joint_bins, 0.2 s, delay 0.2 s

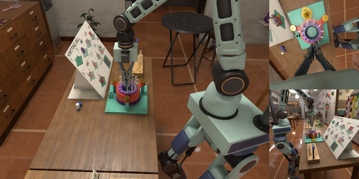R joints 24 13 -18 117 5 50 65, 338 -257 1016, -1 0 -100, -94 34 1, 2. Torso joints 378. Base. Camera 532 463 1573, -24 -74 -63, -95 30 0

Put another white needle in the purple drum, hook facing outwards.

128 131 128 130 130 123 127 0 128 128 128 128
